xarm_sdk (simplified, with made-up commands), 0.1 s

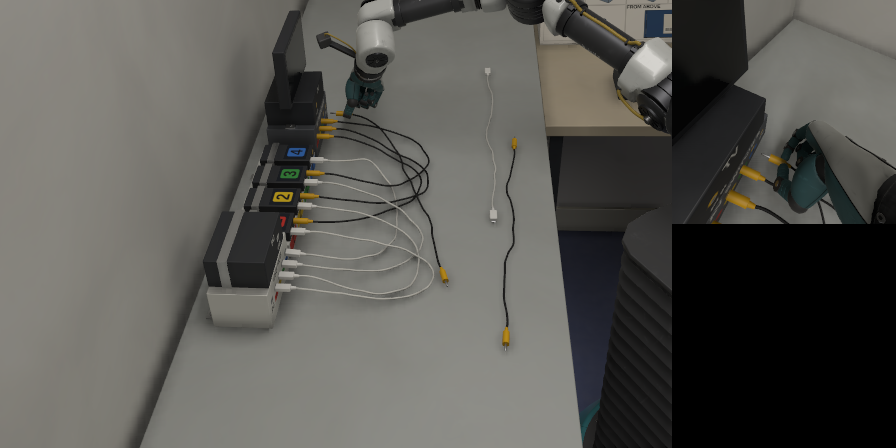R 457 -695 888, 39 2 -92, -49 -84 -22, 0, tips 18 37 106, 20 55 108, 7 46 62, -10 44 55, -22 43 50. Base. Camera 1007 758 1815, -26 -75 -62, -92 38 -8
arm.set_servo_cartesian([457.4, -695.2, 887.9, -166.3, -18.4, -34.8])
arm.set_gripper_position(0)
arm.move_thumb(17.9, 36.7, 106.1)
arm.move_index(19.6, 55.5, 108.4)
arm.move_middle(6.6, 45.8, 61.9)
arm.move_ring(-10.0, 43.7, 55.3)
arm.move_little(-22.5, 42.7, 50.2)
base.move(0.0, 0.0, 0.0)

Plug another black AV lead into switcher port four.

arm.set_servo_cartesian([463.9, -700.7, 886.7, -166.4, -18.4, -34.7])
arm.set_gripper_position(4)
arm.move_thumb(19.1, 49.1, 99.0)
arm.move_index(21.6, 40.6, 97.3)
arm.move_middle(6.6, 45.7, 62.0)
arm.move_ring(-10.0, 43.8, 55.3)
arm.move_little(-22.2, 42.7, 50.3)
base.move(0.0, -0.1, 0.0)
